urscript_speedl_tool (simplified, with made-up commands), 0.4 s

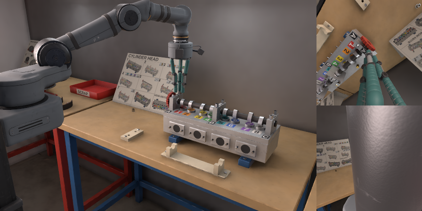R 90 347 1161, 0 100 -1, -78 0 63, 19. Base. Camera 1359, 0 34 94, 100 0 0

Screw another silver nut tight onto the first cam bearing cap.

speedl(in_tool([0.000, -0.001, -0.001, 0.00, -0.01, -2.18]), a=5)
rq_move(217)
set_base([0.000, 0.000, 0.000])
